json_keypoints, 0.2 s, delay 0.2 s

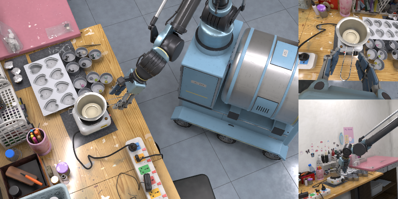R 500 646 138, 46 35 -82, 60 -80 0, 60. Camera 92 1359 1554, 18 -47 -87, -92 -38 2
{"arm": {"points": [445.4, 604.3, 236.1, 476.3, 677.7, 137.8, 524.5, 613.8, 137.8]}}

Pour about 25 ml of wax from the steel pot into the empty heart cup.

{"arm": {"points": [449.8, 607.2, 221.5, 480.6, 680.4, 123.1, 528.8, 616.5, 123.1]}}
